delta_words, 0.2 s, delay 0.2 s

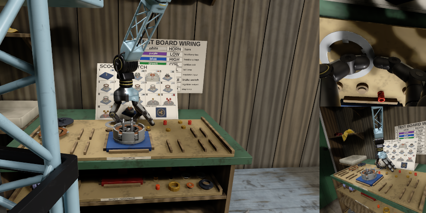R -139 389 1039, 2 100 0, 98 -2 19, 5, tips 0 -18 158, 30 117 164, 0 11 160, -30 117 164. Camera 405, 1 28 96, 100 -4 0

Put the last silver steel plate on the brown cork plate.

R left 2 up 7 tipleft 1 close 5t500503499i500495503m500496498r500495502
